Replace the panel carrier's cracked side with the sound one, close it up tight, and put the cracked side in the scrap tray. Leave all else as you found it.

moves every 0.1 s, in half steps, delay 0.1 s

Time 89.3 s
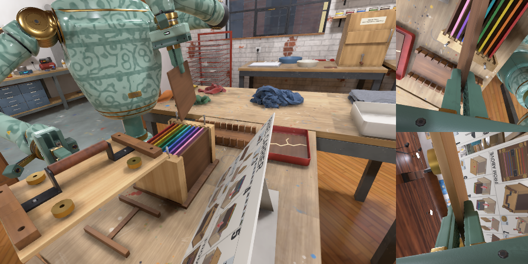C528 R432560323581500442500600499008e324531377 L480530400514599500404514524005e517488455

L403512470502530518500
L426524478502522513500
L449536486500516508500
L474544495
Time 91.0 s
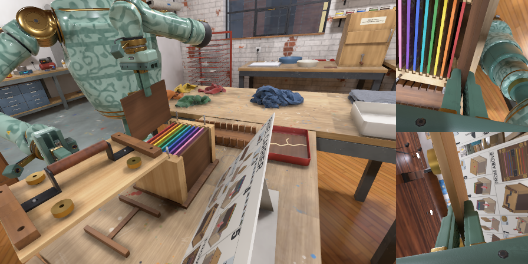C528 R432560323581499442500600499008e324531377 L456544391503600505411500546005e501503442

L496506496
L497508500
L500510503
L500510503496500501500
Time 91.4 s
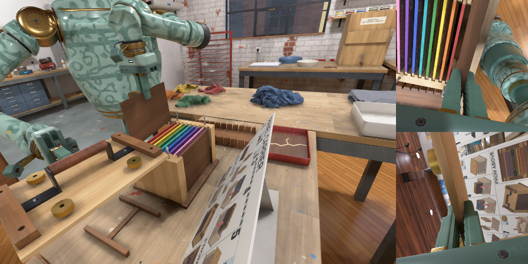C528 R432560323581499442500600499008e324531377 L456546390503600506411500546005e500504441

L500510503
L500508503
L500508506497500503500
L501508507496500501500
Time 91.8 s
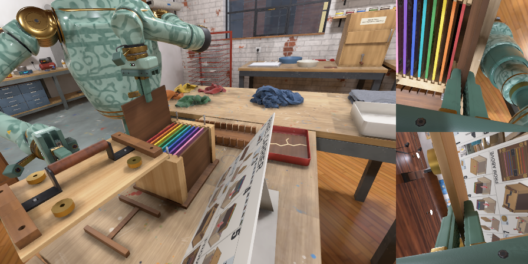C528 R433560323581499442500600499008e324531377 L456548390502600504411500546005e500507442

L501508507496500501500
L501504504
L500500503499500501500
hold
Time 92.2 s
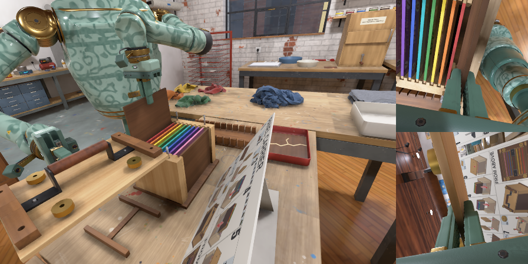C528 R432560323581499442500600499008e324531377 L456550391501600502411500546005e501509444

hold
L500502503
L500518503
L500538506499500501500
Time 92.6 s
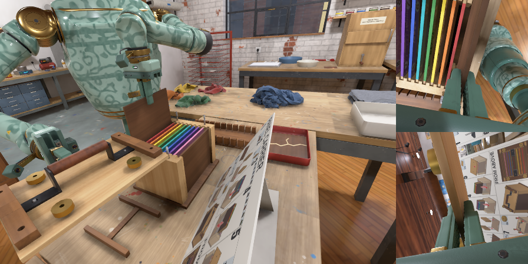C528 R432560323581499442500600499008e324531377 L456550391501600502411500546005e502510444

L500558506e490556516
L499570504
L497576503
L497576503
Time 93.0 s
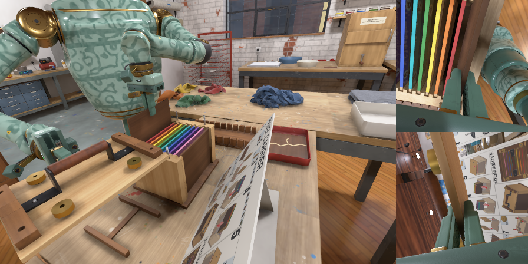C528 R432560323581500442500600499008e324531377 L456562392500600501411500546005e500520447

L497562503
L499546504
L497536503e485528513
L497532503
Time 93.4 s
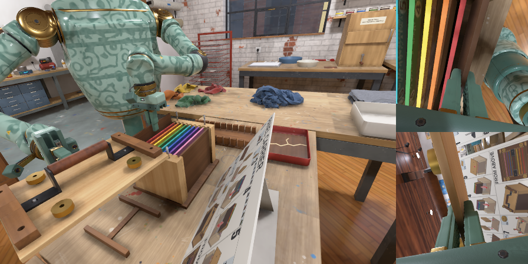C528 R432560323581499442500600499008e324531377 L456575392500600501411500546005e496529451

L497530503
L497528503
L497516503
hold
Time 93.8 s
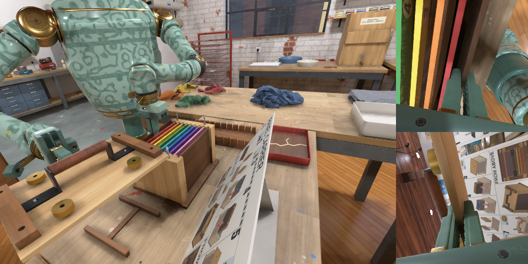C528 R433560323581499442500600499008e324531377 L456582392500600501411500546005e494533453

hold
L497500503500500500510
L496500504500500500507
hold
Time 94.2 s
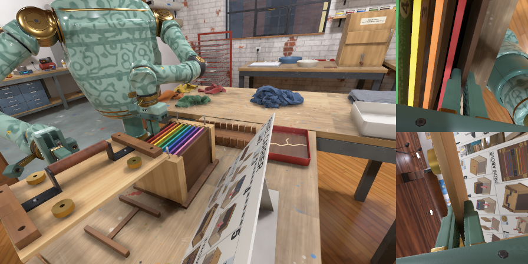C528 R433560323581499442500600499008e324531377 L456583392500600500411500546010e494534453

L499494501
L500474500
L499452501
L501434501500502500500
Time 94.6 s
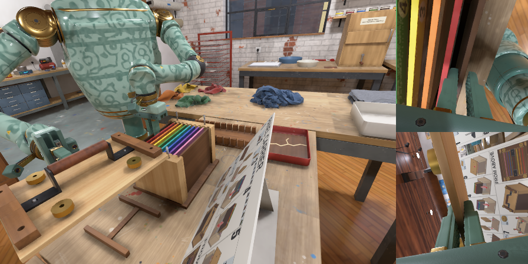C528 R432560323581499442500600499008e324531377 L456581392500600501411500546012e494533452

L503424500500510497500
L514418494498532487500
L524418487495556476500e511448474
L529416481493576470500e507454479
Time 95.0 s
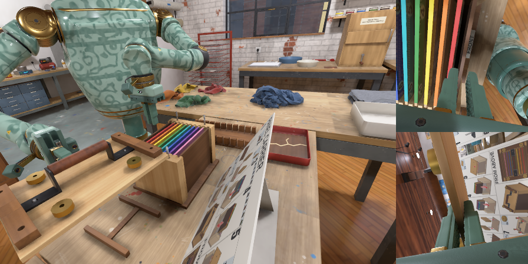C528 R432560323581499442500600499008e324531377 L457566392504600499417504555012e498523448

L534416480494590466500e513444481
L537414480500594466500e521424484
L535412481507594467500e522420488
L537408483517594472500e520416491
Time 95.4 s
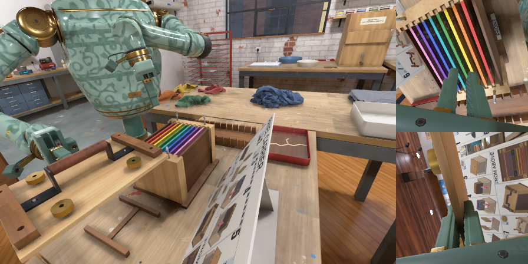C528 R432560323581499442500600499008e324531377 L464549387523596487467521592012e501510444

L537406485524594473500e517412494
L535410487527588476500e511416497
L530420490527578478500e504428499
L523436494521560481500e500440500
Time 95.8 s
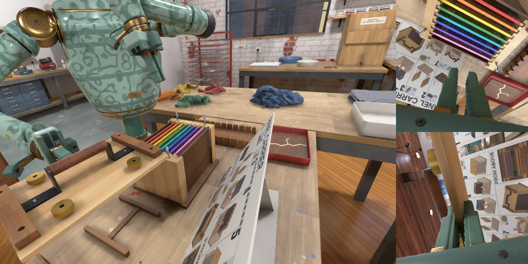C528 R432560323581499442500600499008e324531377 L472530383531594482535506593012e505493443

L514456497515540487500e500460500
Re499498496 L507476499507522493500e500480500
hold
hold
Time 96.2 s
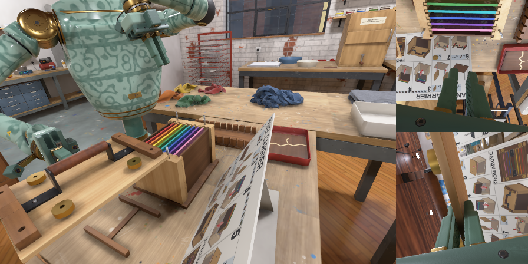C528 R432561323581500442500600500008e324532377 L475520382534592483563491577012e505484443

hold
hold
hold
R509494523
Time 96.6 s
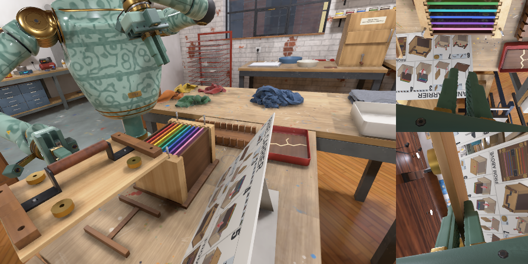C528 R432560323581499442500600499008e324531376 L475520382534592482564491577012e505484443

R519494544497498497500
R525496558499496496500
R528494560499494496500
R528496560
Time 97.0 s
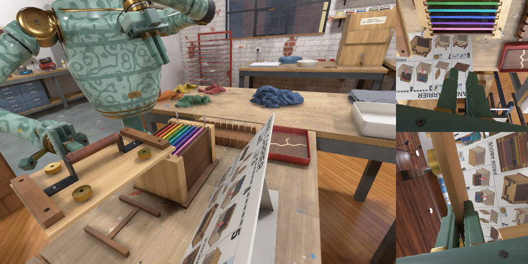C528 R436560332582499443501600499008e324533378 L475520382534592482563491577012e505484443

R528494560497496497500
R526494562497496497500
R526494562499494496500
R528496563499494496500
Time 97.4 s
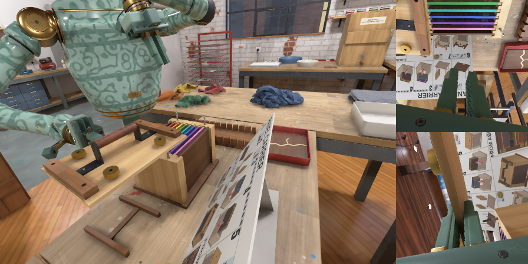C528 R442560344584500445500600499008e326537380 L475520382534592482563491577012e505484443

R528494560
R528496560497496497500e519518510
R526496562e520518508
R526494562499494496500e519522513
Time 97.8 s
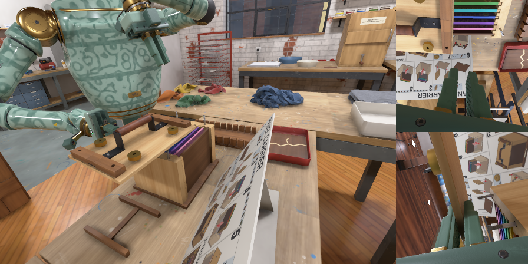C528 R448560357585499448500600499008e329541383 L475520382534592482563491577012e505484443

R525496561
R526494559499496496500
R528496560499496496500
R528496560499494496500
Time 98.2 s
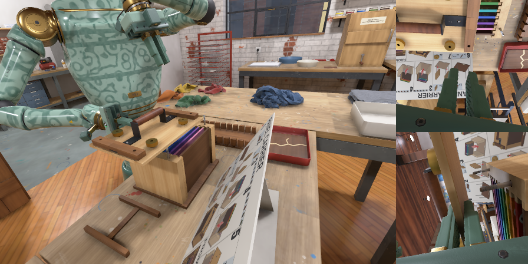C528 R453560369586499450501600499008e334546386 L475520382534592482563491577012e505484443

R526496562
R525494561497496497500
R525496561
R523496553500496497500e526518517
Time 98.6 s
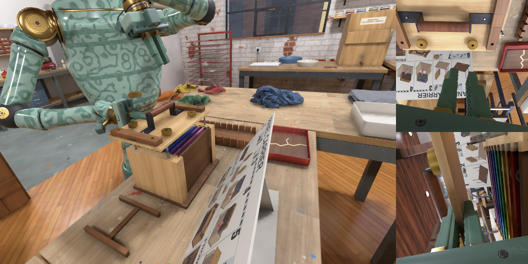C528 R459560382588499453501600499008e339552391 L475520382534592482563491577012e505484443

R520496545
R512494528
hold
hold
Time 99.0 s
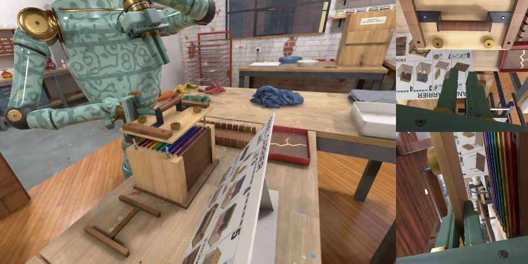C528 R462560389589499454500600500008e343555394 L475520382534592482563491577012e505484443

hold
hold
hold
R504506496497500497500
R507516493
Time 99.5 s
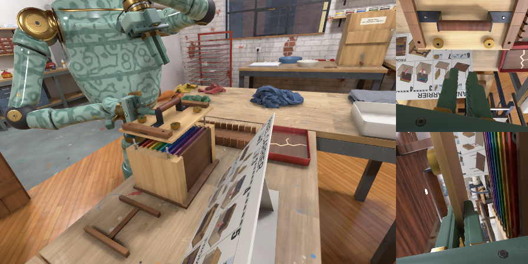C528 R462560389589499454501600500008e343555394 L475520382534592482563491577012e505484443

R506518494
R501512499
R500506500
R499498501497500497500
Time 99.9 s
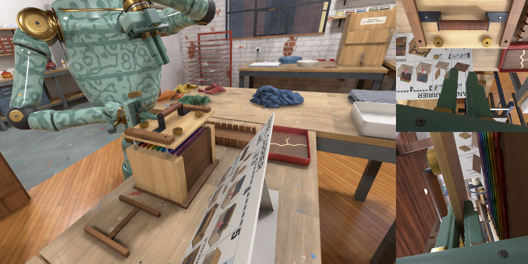C528 R464564388589499454500600499008e344556395 L475520382534592482563491577012e505484443

hold
hold
hold
hold
R499498501
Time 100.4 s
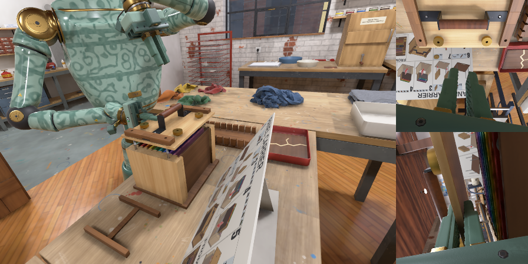C528 R463565388589499454500600499008e344556395 L475520382534592482563491577012e505484443

R499500499
R500502500499500499500
R500502500
R499502501
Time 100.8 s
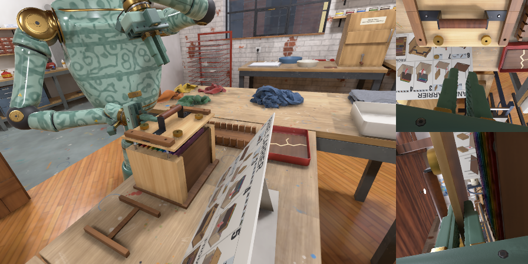C528 R463566388589500454499600499008e344556395 L475520382534592482563491577012e505484443

R499504501
R499506501
R499504501
R499504501
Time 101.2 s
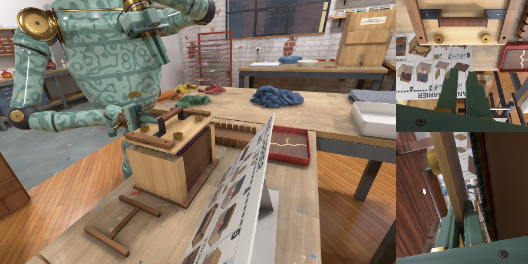C528 R463568388589500454500600499008e344556395 L475520382534592482563491577012e505484443

hold
hold
hold
R500500500
R501508501499502499500
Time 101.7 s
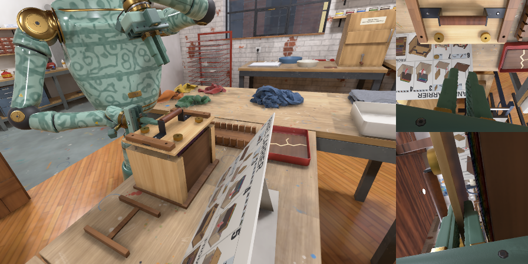C528 R463569388589500454499600499008e344556396 L475520382534592482563491577012e505484443

R500508503501500501500
R500504503501500501500
R500502500500500503500
hold
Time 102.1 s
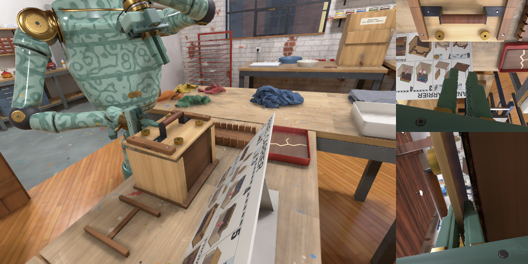C528 R463571388589503454497600501008e345556396 L475520382534592482563491577012e505484443

R499498501500500500500
R499500501503500503510
R499498501503500503507
R500496500
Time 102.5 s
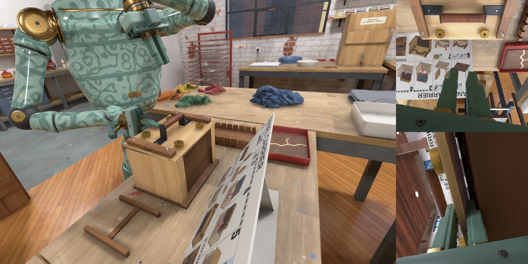C528 R463572388588507454493600502018e345556396 L475520382534592482563491577012e505484443

R500494500
R499494501
R496496504500500503500
R489496509501500504500
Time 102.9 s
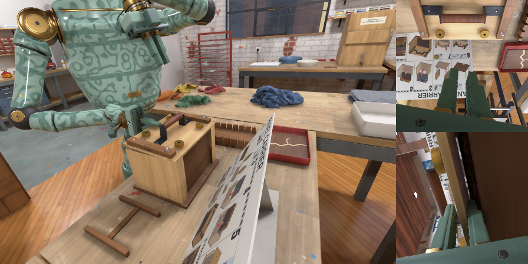C528 R463571388588507454493600503015e344556396 L475520382534592482563491577012e505484443

R480498512503500506500
R475498514504500510500
R475498514506500511500
R476496513506500511500
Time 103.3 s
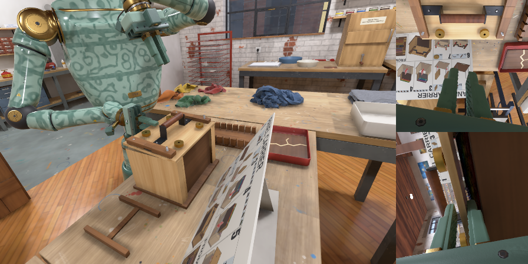C528 R460571390588512454489599505015e342555395 L475520382534592482563491577012e505484443

R483496509504500510500
R489498509503500506500
R496500504503500503500
R500504500
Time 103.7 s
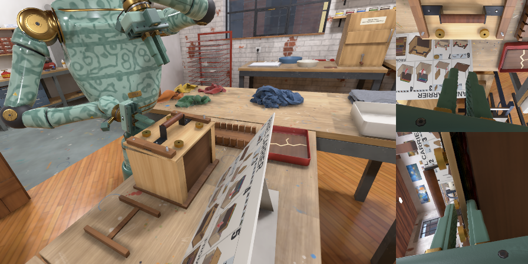C528 R457571392587520454482598508015e339554395 L475520382534592482563491577012e505484443

R501508499500500503500
R503512500e507500496
R499514501500500503500
R496514501501500504500
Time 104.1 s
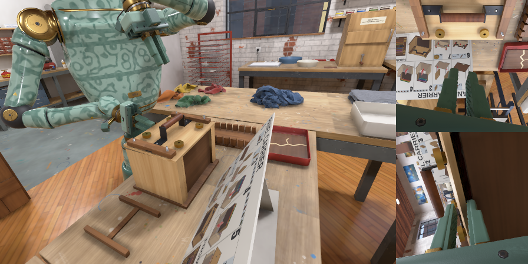C528 R457573392586522455480598509015e340554395 L475520382534592482563491577012e505484443

R492508503
R489500506501500504500
R483498509504502507500
R483496512506500511500
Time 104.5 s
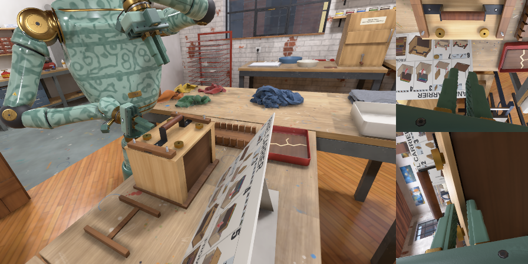C528 R455575392586525455477597510015e339554395 L475520382534592482563491577012e505484443

R489496509
hold
hold
hold
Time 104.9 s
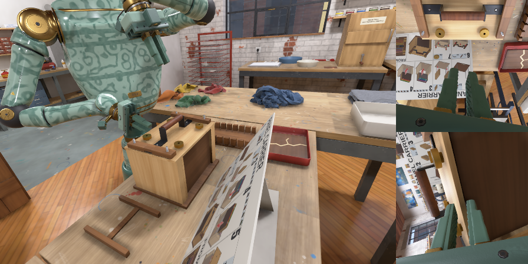C528 R453574394584530456473595513015e337553394 L475520382534592482563491577012e505484443

hold
R500500500
R500502500
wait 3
R490490504503494514529 L501508507497482503488
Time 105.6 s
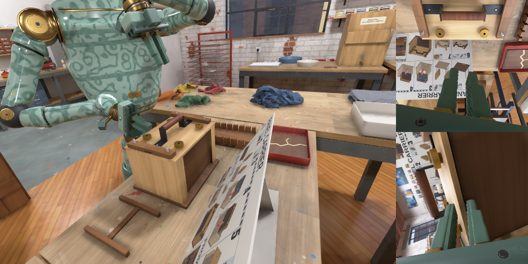C528 R453574394584530456473595513015e337553394 L475520382534592482563491577012e505484443

R480484512503482528500 L504516516494462506500
R480488514493462533500 L505526524490442507500
R483500514483446531500 L505532530489426509500
R483504512475430534500 L507538535487412510500
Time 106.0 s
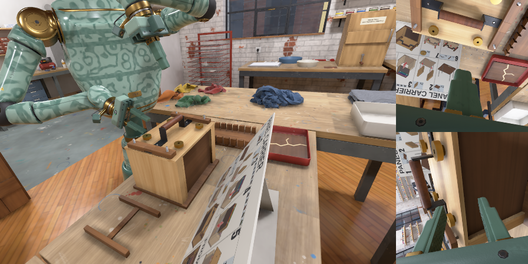C528 R450572396584545470454589503044e336548386 L476524386535593488536498593000e506481444

R483500509469418537500 L506540537485406510500e509482511
R486488497462414536500 L505542538483404512500e511492511
R490476485458414532500 L505542538485404513500
R497458469449418526500 L506540537485406513500
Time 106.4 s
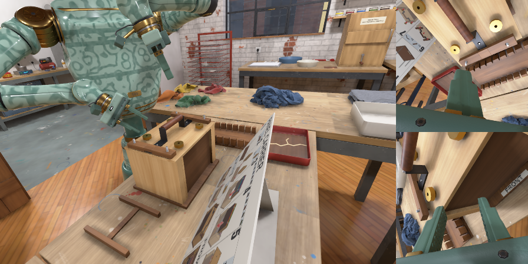C528 R447571396578563504446570452044e339525366 L477533394531595501469509595000e507477446

R504446456444420520500 L503542537485406513500
R512444450445422519500 L503540537483406512500
R518452447448426522500 L503542534485406513500
R521470447451430533500 L503542534485404513500
